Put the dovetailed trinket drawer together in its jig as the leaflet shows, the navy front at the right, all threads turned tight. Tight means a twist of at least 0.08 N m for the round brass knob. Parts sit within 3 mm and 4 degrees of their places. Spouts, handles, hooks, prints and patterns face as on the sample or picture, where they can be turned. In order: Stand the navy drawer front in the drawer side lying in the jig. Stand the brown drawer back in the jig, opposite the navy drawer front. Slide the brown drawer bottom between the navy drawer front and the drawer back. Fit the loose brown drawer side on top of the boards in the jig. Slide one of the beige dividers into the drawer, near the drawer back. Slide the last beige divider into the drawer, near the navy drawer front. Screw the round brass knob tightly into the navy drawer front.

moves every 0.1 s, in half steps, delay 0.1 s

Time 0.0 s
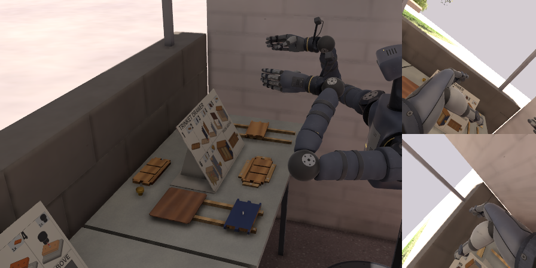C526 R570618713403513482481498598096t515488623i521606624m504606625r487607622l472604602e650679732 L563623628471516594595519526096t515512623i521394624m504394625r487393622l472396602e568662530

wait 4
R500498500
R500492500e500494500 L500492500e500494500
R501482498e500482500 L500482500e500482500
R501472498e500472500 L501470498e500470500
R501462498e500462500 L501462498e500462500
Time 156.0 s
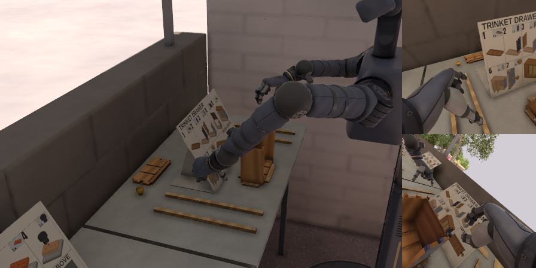C526 R556668669454588485416452476026t515526624i524567626m507567626r491540566l479539559e662653730 L496696575518587547593501463071t515512623i515395624m506457575r490460566l478461560e550599506

B543500501
B552500502
B557500502
B558500502
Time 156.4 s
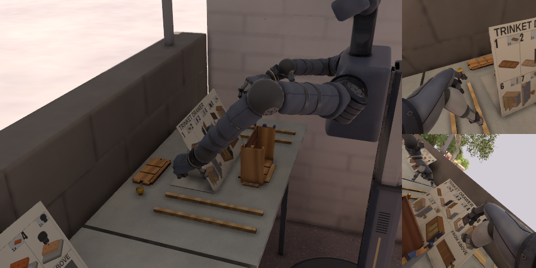C526 R536668677454588485416452476026t515526624i524567626m507567626r491540566l479539559e645653736 L477697583518587547593500464071t515512623i515395624m506457575r490460566l478461560e534599512

B555500501
B547500501
B536500501
B524500501
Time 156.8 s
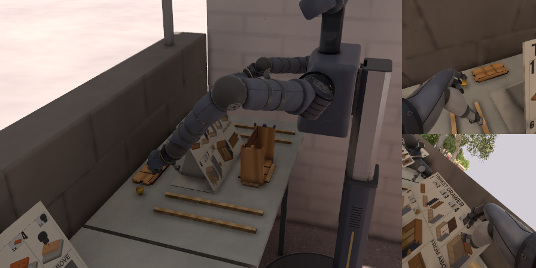C526 R512669686455588485416452476026t515526624i524567626m507567626r491540566l479539559e619653746 L454698591518587547593500464071t515512623i515395624m506457575r490460566l478461560e508599522

hold
hold
hold
hold
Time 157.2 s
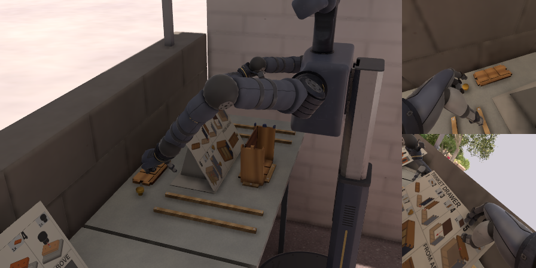C526 R511668686455588485416452475026t515526624i524567626m507567626r491540566l479539559e616653747 L452697591518587547593500464071t515512623i515395624m506457575r490460566l478461560e506599523

hold
hold
hold
hold
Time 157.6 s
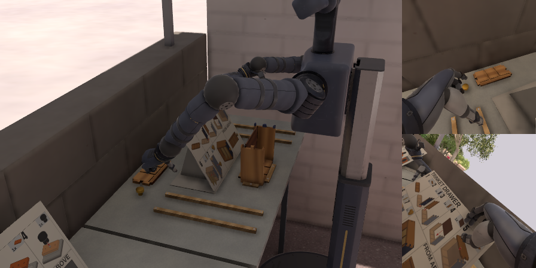C526 R511669686455588485416452475026t515526624i524567626m507567626r491540566l479539559e617653747 L452697592518587547593500464071t515512623i515395624m506457575r490460566l478461560e506599522

hold
hold
hold
hold
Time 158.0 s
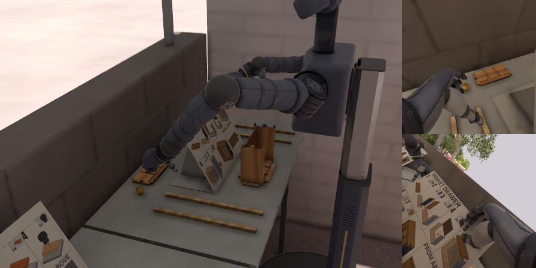C526 R511668686454588485416452475026t515526624i524567626m507567626r491540566l479539559e617653747 L452697592518587547593500464071t515512623i515395624m506457575r490460566l478461560e506599523

hold
hold
hold
hold
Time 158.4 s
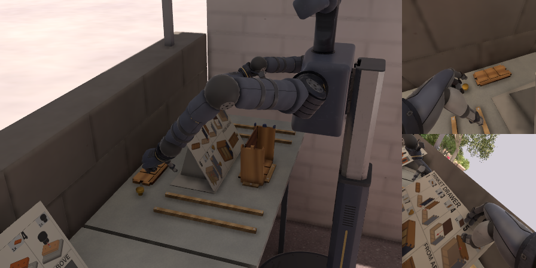C526 R511668686454588485416452475026t515526624i524567626m507567626r491540566l479539559e617653747 L452697592518587547593500464071t515512623i515395624m506457575r490460566l478461560e506599523

hold
hold
hold
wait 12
L513464492512490501500
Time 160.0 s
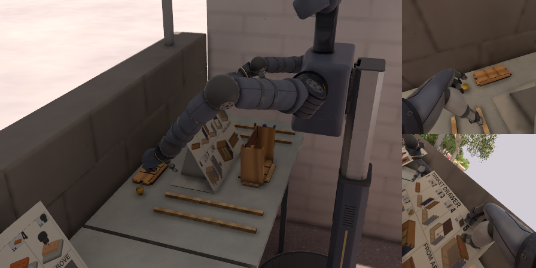C526 R511668686454588485416452475026t515526624i524567626m507567626r491540566l479539559e617653747 L452697592518587547593500464071t515512623i515395624m506457575r490460566l478461560e506599523

L525430484525480504500
L531416478529476504500
L530420480528478503500
L522438487523482502500
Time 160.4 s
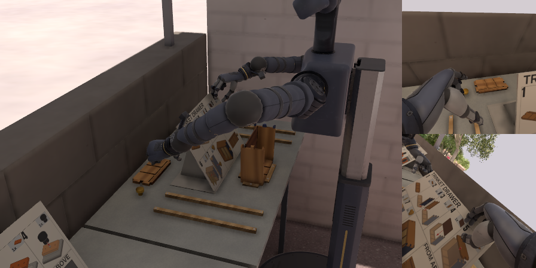C526 R511668686454588485416452475026t515526624i524567626m507567626r491540566l479539559e617653747 L457682588508577563598507479071t515512623i515395624m506457575r490460566l478461560e520604505

L514456495516488502500
L511464496512490501500e548552466
L512464491513488502500e563610462
L520456493519488502500e575660473
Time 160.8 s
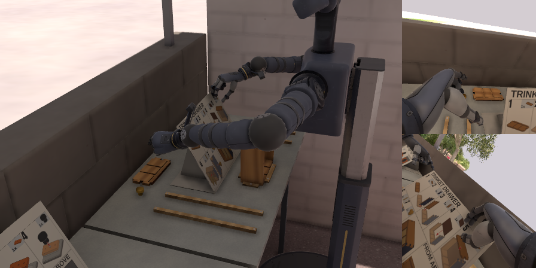C526 R511668686455588485416452475026t515526624i524567626m507567626r491540566l479539559e617653747 L460671587499569572599511490071t515512623i515395624m506457575r490460566l478461560e534616493

L524444491522486501500e570650493
L515450496520484503500
L494486518513488502500
L477518538
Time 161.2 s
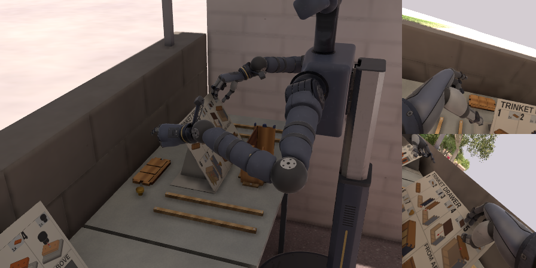C526 R511668686454588485416452475026t515526624i524567626m507567626r491540566l479539559e617653747 L463661586490558581599513503071t515512623i515395624m506457575r490460566l478461560e548645490

L467546538496504499500e457530528
L464562535488510499500e456554539
L463570540484514498500e451556548
L459578544481514498500
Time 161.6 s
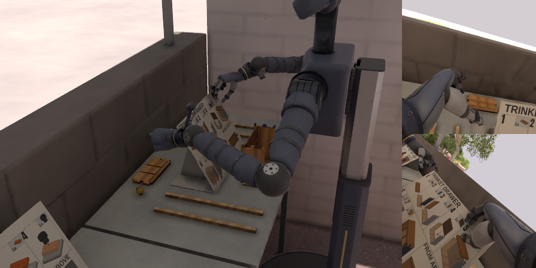C526 R511668686454588485416452475026t515526624i524567626m507567626r491540566l479539559e616653747 L456672595494562579599513498071t515512623i515395624m506457575r490460566l478461560e539652496

L457582548481514498500
L456584549481516498500
L454584548481516498500
L455584546480516497500
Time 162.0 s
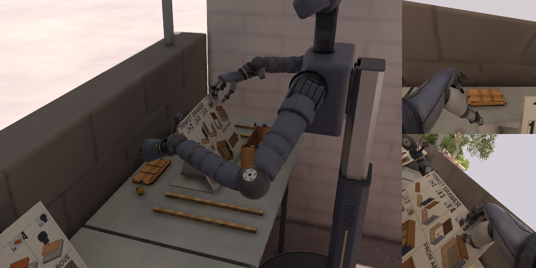C526 R511668686454588485416452475026t515526624i524567626m507567626r491540566l479539559e617653747 L447691605504572569598510484071t515512623i515395624m506457575r490460566l478461560e528664510

L457584548478516499500
L457582548480514500500
L457584548480514500500
L455584546481514498500
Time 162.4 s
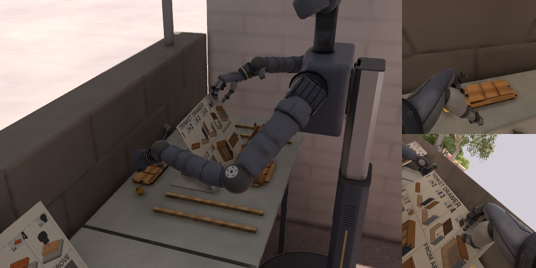C526 R511668686454588485416452475026t515526624i524567626m507567626r491540566l479539559e617653747 L437710616513582556596505471071t515512623i515395624m506457575r490460566l478461560e517671528

L464564535486512499500
L480538520490506500500
L492518507494502501500
hold
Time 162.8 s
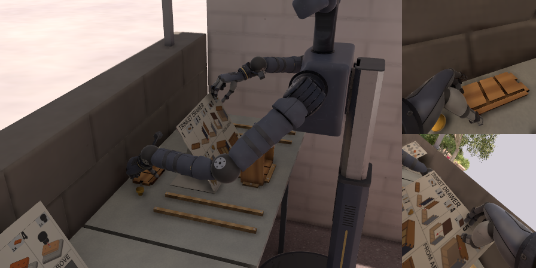C526 R511668686454588485416452475026t515526624i524567626m507567626r491540566l479539559e617653747 L431723623518587547593501463071t515512623i515395624m506457575r490460566l478461560e510672545

hold
hold
hold
hold
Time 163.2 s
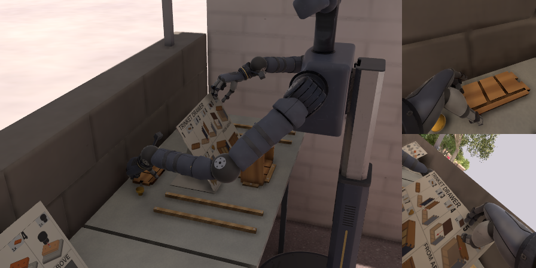C526 R511668686454588485416452475026t515526624i524567626m507567626r491540566l479539559e617653747 L431723622518587547593501463071t515512623i515395624m506457575r490460566l478461560e510672545

hold
hold
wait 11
L500516500
L500530500
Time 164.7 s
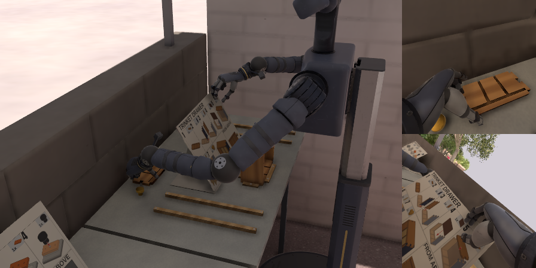C526 R511668686454588485416452475026t515526624i524567626m507567626r491540566l479539559e617653747 L431723622518587547593501463071t515512623i515395624m506457575r490460566l478461560e510672545

L500530500
L501520498
L501510498
hold
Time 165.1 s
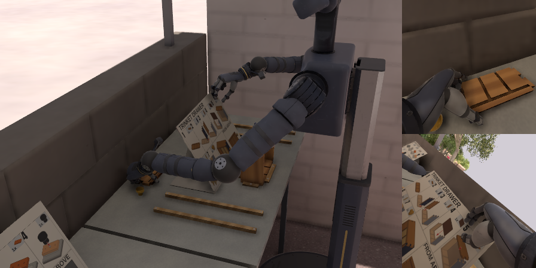C526 R511668686454588485416452475026t515526624i524567626m507567626r491540566l479539559e617653747 L431729622518587547593501463071t515512623i515395624m506457575r490460566l478461560e511674548

L500500500
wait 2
Lt500491501i500509501
hold
Lt500492501i500508501
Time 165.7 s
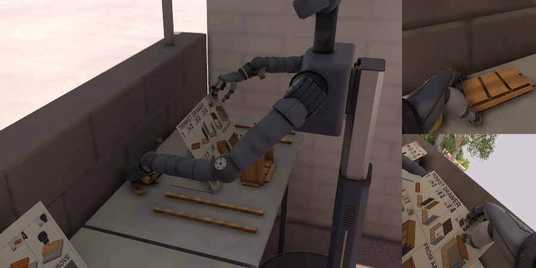C526 R511668686454588485416452475026t515526624i524567626m507567626r491540566l479539559e617653747 L431729622518587547593501463065t515509624i515400625m506457575r490460566l478461560e511674548

Lt500493501i500501501
Li500506501
Lt499489502i500512502m501500497r500500498l501499498
Lt499484502i500517501r500500497
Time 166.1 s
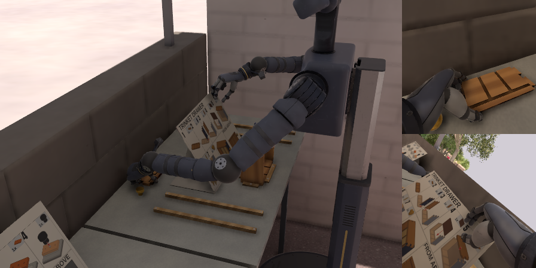C526 R511668686454588485416452475026t515526624i524567626m507567626r491540566l479539559e617653747 L431729622518587547593501463060t516505624i515403625m506457574r490460566l478461560e511674548

Li501515501m500500497l501500497
Lm500500497r500500497l500500497
Lm500500497r500500497
Lm500500497r500500497l500500498
Lm500500497r500500497l501499498
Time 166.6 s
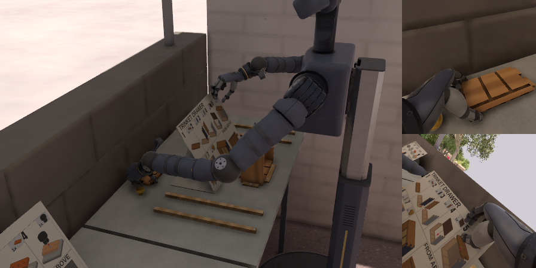C526 R511668686454588485416452475026t515526624i524567626m507567626r491540566l479539559e617653747 L431729622518587547593501463059t516505624i515405625m506457569r490460561l479460555e511674548

hold
L495502486502498501500m500500497r500499497l500499498
L486502459
L476500435499498502500m500500497l500500498
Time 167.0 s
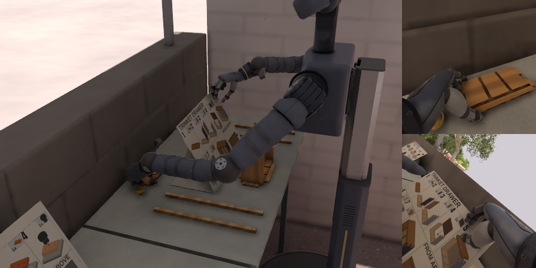C526 R511668686454588485416452475026t515526624i524567626m507567626r491540566l479539559e617653747 L430729620518586547593501464059t517505624i515405625m506457566r491459558l479459553e511674547

L475500426499498502500
L477500428502498501500t497484501m500499498r499499499l500499499
L475500429502496501500
L476500432
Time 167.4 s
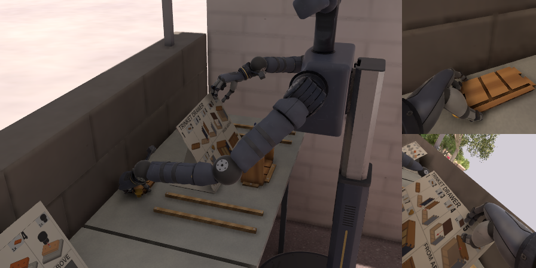C526 R511668686454588485416452475026t515526624i524567626m507567626r491540566l479539559e617653747 L424729603516587548594501466059t517505624i515405625m506456563r490458557l478459551e511672542

L477502430500498500500m500499500r500499499
L475500429
L477500430499498502500
L476500432499496502500
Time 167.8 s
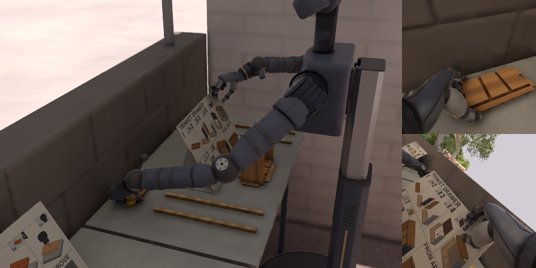C526 R511668686454588485416452475026t515526624i524567626m507567626r491540566l479539559e617653747 L420729589516586548594501467059t516504624i515405625m506455563r490457556l478458551e510670541

L475500429
L478502439
L483502452500498500500
L486500462
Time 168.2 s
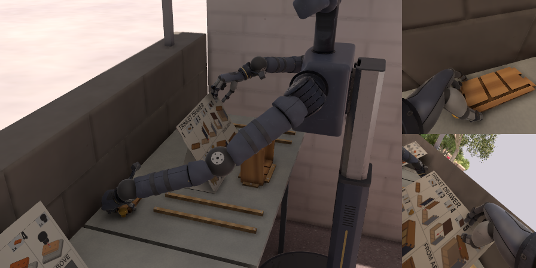C526 R511668686454588485416452475026t515526624i524567626m507567626r491540566l479539559e617653747 L415729575515587548595501469059t516504624i515405625m506455563r490457556l478458551e506665544

L490500467
L494500481
hold
hold
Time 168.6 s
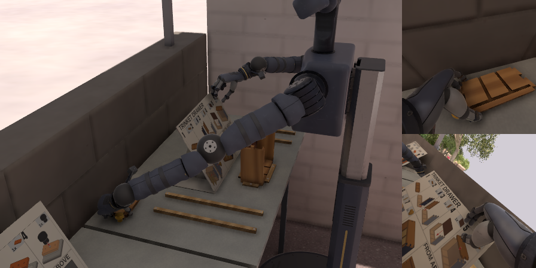C526 R511668686454588485416452475026t515526624i524567626m507567626r491540566l479539559e617653747 L413729570514587548595501470059t515504624i515405625m506455563r490457556l478458551e499657550

hold
hold
hold
hold
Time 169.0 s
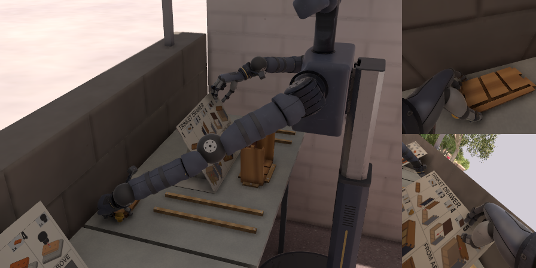C526 R511668686454588485416452475026t515526624i524567626m507567626r491540566l479539559e617653747 L413729569514587548595501470059t515504624i515405625m506455563r490457556l478458551e499657550

L503502510e527532468
L509502522e540550453
L516502532e535540464
L514502535e528528476
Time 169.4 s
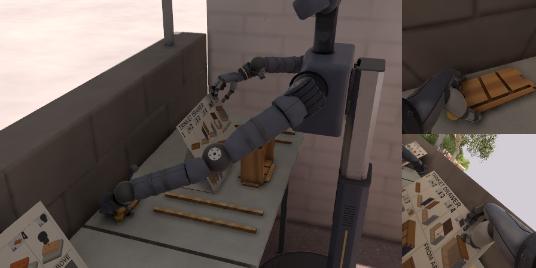C526 R511668686454588485416452475026t515526624i524567626m507567626r491540566l479539559e616653747 L415728573515587547595500470059t514504624i515405625m506455563r490457556l478458551e505664543

L512502537t501485502
L512502534
L513502532
L512502531
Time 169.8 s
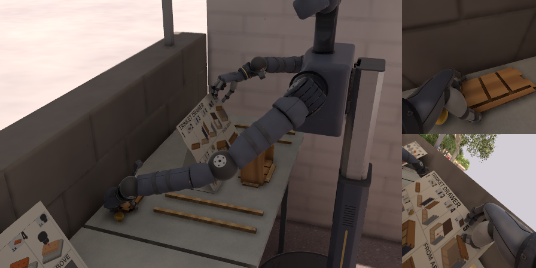C526 R511668686454588485416452475026t515526624i524567626m507567626r491540566l479539559e616653747 L417728580515587547595500469060t514505624i515405625m506455563r490457556l478458551e508667540

L507502520t502484502
L503502510
hold
hold
